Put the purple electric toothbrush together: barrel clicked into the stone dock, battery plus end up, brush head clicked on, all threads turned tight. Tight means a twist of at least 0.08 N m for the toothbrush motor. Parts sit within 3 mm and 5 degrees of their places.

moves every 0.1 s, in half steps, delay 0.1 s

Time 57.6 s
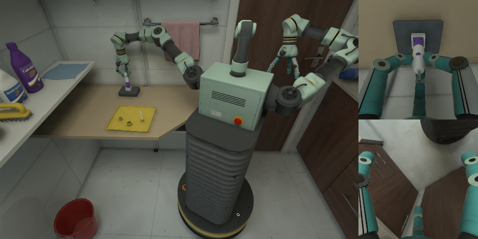C540 R638623487503596471470529591142t500418647i571541647m429541647e685581455 L403657562500600500408500460019t500518646i512489645m482495646e471589545

hold
Li490520490m526502488
hold
hold
Lt499486493i490521490m526501488
hold
Lt499486493i491522490m527500487
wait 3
Lt499489495i490515492m520503491
Lt500496499i497505498m507500498
Lt500501500i501500500m499500500
Lt500502500i502500500m499499500
Lt500503500i503499500m498498500
Lt500504500i504499500m497497500
Lt500503500
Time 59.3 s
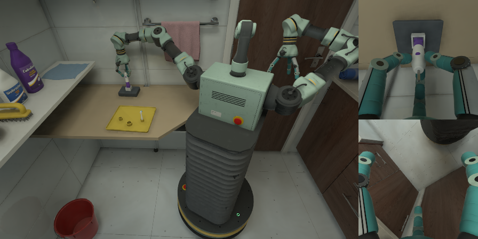C540 R638623487503596471470529591142t500418647i571541647m429541647e686581455 L403657562500600500408500460025t500521646i515487646m480493647e471589545

Li504499500m498497500
Lt500501500i504500500m499497500
Lm500497500
L502494498i502501500m501498500
L502478498i501501501
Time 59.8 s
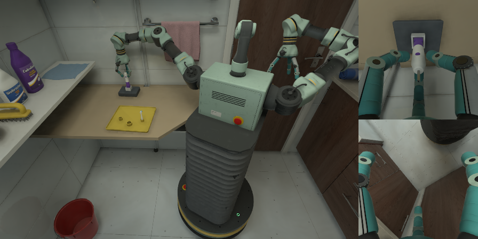C540 R638623487503596471470529591142t500418647i571541647m429541647e686581455 L403657562500600500408500461033t500524646i520487646m478489647e471589545

L502458498
L502428496500498500500
L504410490500494500500
L517420460500484500500e522446487
L534450421500472500500e544446501
